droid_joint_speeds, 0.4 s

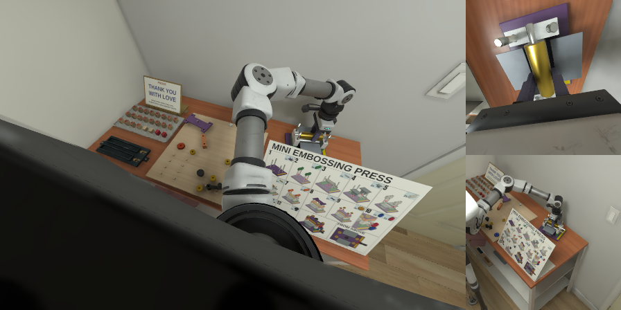R joints -23 103 111 80 73 72 -155, 821 -137 86, 0 0 -100, 97 25 0, 32. Torso joints 682. Base. Head 22 56. Camera 236 27 642, 52 21 -83, 37 -93 0

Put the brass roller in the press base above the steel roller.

[0.00, 0.00, 0.00, 0.00, 0.00, 0.00, 0.00, 0.62, 0.000, 0.000, 0.000, 0.000, 0.00, 0.00]
